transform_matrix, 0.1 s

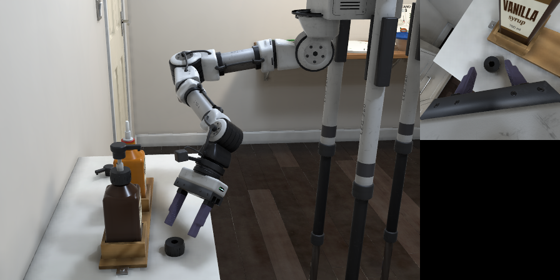R 638 412 58, 48 43 -77, 66 -75 -1, 64. Base. Camera 672 1371 619, -9 -93 -35, -99 10 0
matrix: 0.581 0.658 0.478 0.638 0.499 -0.753 0.429 0.412 0.642 -0.011 -0.766 0.058; gripper: 0.064
base: 0.000 0.000 0.000

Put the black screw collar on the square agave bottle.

matrix: 0.582 0.658 0.478 0.642 0.499 -0.753 0.429 0.415 0.642 -0.011 -0.766 0.051
